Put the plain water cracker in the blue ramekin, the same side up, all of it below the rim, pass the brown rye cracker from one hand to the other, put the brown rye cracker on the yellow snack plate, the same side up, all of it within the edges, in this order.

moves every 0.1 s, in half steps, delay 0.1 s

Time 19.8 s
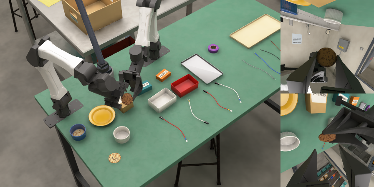C548 R463802515567571519535446576062 L468813521471513405596506471054

R441500424466504499503 L451514499522492495500
R443508422461504500500 L433520498530488492500
R444512420461506502500 L423526497535486491500
R445514422461506502500 L420528499537486492500
R445514422461506500500 L420534501537484490500
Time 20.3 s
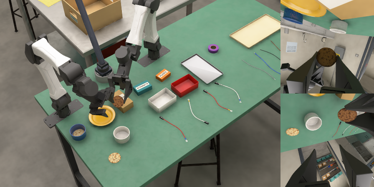C548 R450801496568573495538470588065 L455816520479532408598506480054

R445512424461504500500 L418540502537484490500
R449510434465504501500 L420548503535486491500
R460506448473504500503 L434550502526490493500
R473504465484502500500 L454542502517494496500
R487502483 L477524501509496498500
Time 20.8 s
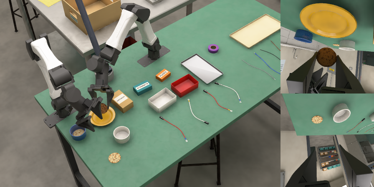C548 R438804479567568471542497591065 L437826521492558419600503492054

hold
hold
hold
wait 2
L504524493502500500500
L507546485506500501500
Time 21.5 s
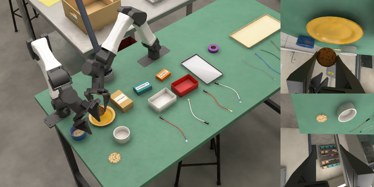C548 R436804477567567469542500591068 L434829521494561421600502494054

L506550493
L505540503
L502530511
L504526509500500500508
L503520507
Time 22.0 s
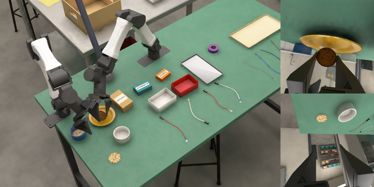C548 R436804477567567469542500591068 L435838520493563423600503494054

hold
hold
hold
hold
L502476511502500498500
L502442521502500498503
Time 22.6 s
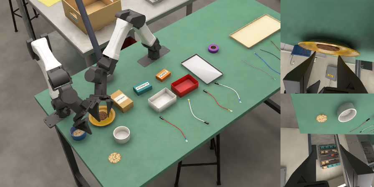C548 R436804477567567469542500591068 L435839521493563422600503494062

L501408535502500498500
L498392549504500501504
L498392563506500501500
L502402574508498502500
L505426569508498500500
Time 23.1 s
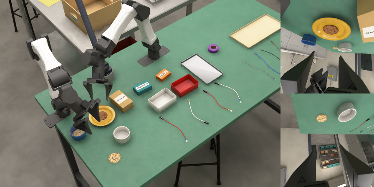C548 R436804477567567469542500591068 L436818532493567426600503493069

L506446555508498500500
L505468532
L501484513502500500503
hold
hold
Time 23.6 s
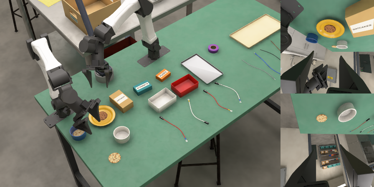C548 R436804477567567469542500591068 L437810541494571429600502494072

L498492500
hold
hold
hold
hold
